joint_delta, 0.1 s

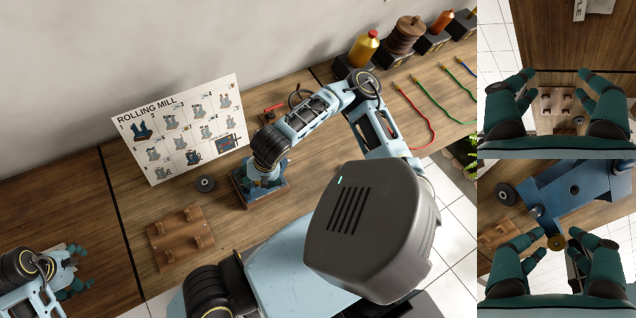R joints 94 18 -79 124 100 -98 -137, 280 5 231, 0 0 -100, -44 -90 0, 35, tips 18 -25 131, 19 26 131, -19 25 131, -19 -25 131. L joints -48 60 71 115 -101 115 -3, 268 534 201, 0 0 -100, 100 1 0, 61, tips 19 39 131, 19 -39 131, -19 -39 131, -19 39 131. Torso joints 713. Base. Camera 104 183 915, 35 -21 -91, -44 -90 4

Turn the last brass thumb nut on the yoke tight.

R486498512501502494364499t500500500i500500500m500500500r500500500 L500500500500500500500501t500500500i500500500m500500499r500500500 B500500500
